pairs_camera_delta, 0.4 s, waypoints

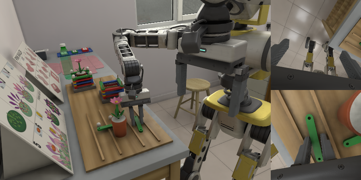R 8 122 769, 11 96 25, -98 16 -16, 21. L 142 18 406, 7 90 43, -62 -30 72, 110. Base. Camera 1355, -7 -90 -43

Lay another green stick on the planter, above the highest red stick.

R: position x=+0 y=-1 z=+0 rotation rx=-0.5 ry=+0.0 rz=+0.0 grip=-11 | L: position x=+0 y=+0 z=+0 | base forward=+0 left=+0 turn_left=+0.0
